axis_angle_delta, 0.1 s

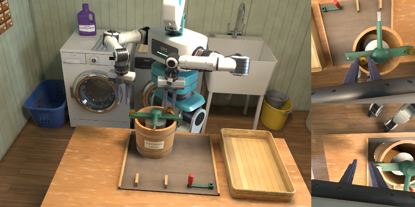R 497 43 280, 0 0 -100, -52 85 0, 42. L 361 249 281, 0 0 -100, 69 -72 0, 27. Base. Camera 1353 1078 1139, -61 -57 -55, -70 71 4

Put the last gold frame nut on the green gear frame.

right position: 0.0 0.2 -0.1; rotation: 0.01 -0.01 1.00 2.4
left position: 0.0 0.0 0.0; gripper: 0.1
base: 0.0 0.0 0.0
